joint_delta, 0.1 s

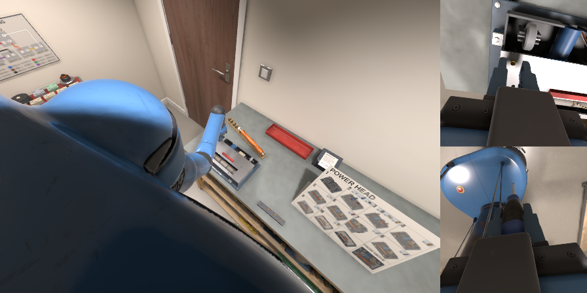R joints 4 -42 108 0 -66 1, 139 -219 798, 0 0 -100, -9 -100 0, 30. L joints 31 25 68 0 -93 -30, 512 478 919, 0 0 -100, 1 -100 0, 22. Torso joints 814. Base. Head 44 56. Camera 81 50 1728, 40 39 -83, 69 -72 0

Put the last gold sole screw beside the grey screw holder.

R501499501500500499470 L499500480500523500500 B500500500
